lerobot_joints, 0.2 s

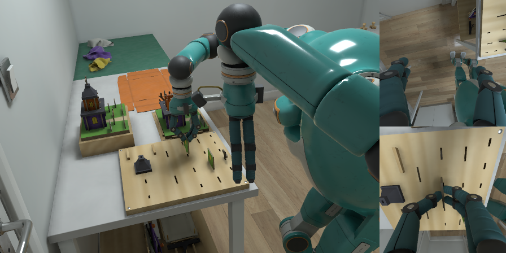R joints 94 53 -64 110 -94 94 63, 455 -103 72, 1 1 -100, -97 -25 -1, 0, tips 0 -8 145, 12 8 147, -12 8 146. L joints 92 101 -34 127 -57 107 -32, 329 308 272, 0 0 -100, 0 -100 0, 126, tips 0 75 145, 12 -74 147, -12 -74 147. Torso joints 425. Base. Camera 392 857 631, 4 -88 -48, -100 -1 -7
{"right_j1.pos": 94.0, "right_j2.pos": 53.0, "right_j3.pos": -64.0, "right_j4.pos": 110.0, "right_j5.pos": -93.7, "right_j6.pos": 93.5, "right_j7.pos": 62.5, "right_grip.pos": 0, "right_thumb_x.pos": 0.0, "right_thumb_y.pos": -8.5, "right_thumb_z.pos": 145.3, "right_index_x.pos": 11.5, "right_index_y.pos": 7.8, "right_index_z.pos": 146.7, "right_middle_x.pos": -11.5, "right_middle_y.pos": 8.5, "right_middle_z.pos": 146.4, "left_j1.pos": 91.7, "left_j2.pos": 100.7, "left_j3.pos": -34.1, "left_j4.pos": 126.5, "left_j5.pos": -57.3, "left_j6.pos": 107.2, "left_j7.pos": -31.6, "left_grip.pos": 100, "left_thumb_x.pos": 0.0, "left_thumb_y.pos": 75.1, "left_thumb_z.pos": 145.4, "left_index_x.pos": 11.5, "left_index_y.pos": -74.0, "left_index_z.pos": 146.6, "left_middle_x.pos": -11.5, "left_middle_y.pos": -74.0, "left_middle_z.pos": 146.5, "t1.pos": 425.5, "forward.pos": 0.0, "left.pos": 0.0, "turn_left.pos": 0.0}

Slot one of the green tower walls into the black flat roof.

{"right_j1.pos": 95.7, "right_j2.pos": 56.8, "right_j3.pos": -61.5, "right_j4.pos": 109.5, "right_j5.pos": -89.6, "right_j6.pos": 96.0, "right_j7.pos": 59.3, "right_grip.pos": 0, "right_thumb_x.pos": 0.0, "right_thumb_y.pos": 0.5, "right_thumb_z.pos": 141.6, "right_index_x.pos": 11.5, "right_index_y.pos": 0.8, "right_index_z.pos": 143.7, "right_middle_x.pos": -11.5, "right_middle_y.pos": 2.7, "right_middle_z.pos": 144.1, "left_j1.pos": 91.7, "left_j2.pos": 100.6, "left_j3.pos": -34.2, "left_j4.pos": 126.5, "left_j5.pos": -57.3, "left_j6.pos": 107.2, "left_j7.pos": -31.5, "left_grip.pos": 100, "left_thumb_x.pos": 0.0, "left_thumb_y.pos": 75.1, "left_thumb_z.pos": 145.4, "left_index_x.pos": 11.5, "left_index_y.pos": -74.0, "left_index_z.pos": 146.6, "left_middle_x.pos": -11.5, "left_middle_y.pos": -74.0, "left_middle_z.pos": 146.5, "t1.pos": 425.5, "forward.pos": -0.1, "left.pos": -0.2, "turn_left.pos": 0.0}
